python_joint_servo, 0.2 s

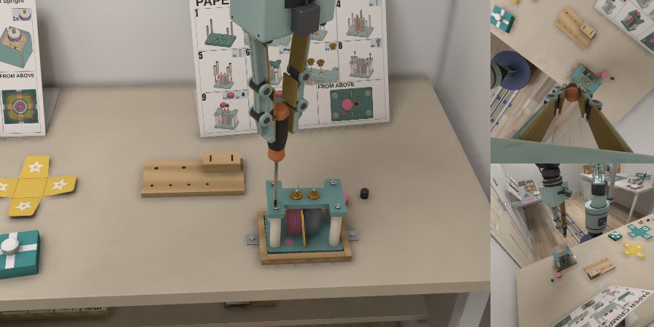R joints 52 27 95 0 58 -83, 491 -595 288, 0 0 -100, 51 -86 0, 30. Torso joints 46. Base. Camera -322 -510 869, 77 -3 -63, -5 -100 0
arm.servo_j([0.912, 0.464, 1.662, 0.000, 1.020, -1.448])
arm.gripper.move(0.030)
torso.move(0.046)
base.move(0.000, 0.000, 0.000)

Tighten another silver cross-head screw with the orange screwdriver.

arm.servo_j([0.910, 0.468, 1.672, 0.002, 1.005, -1.072])
arm.gripper.move(0.020)
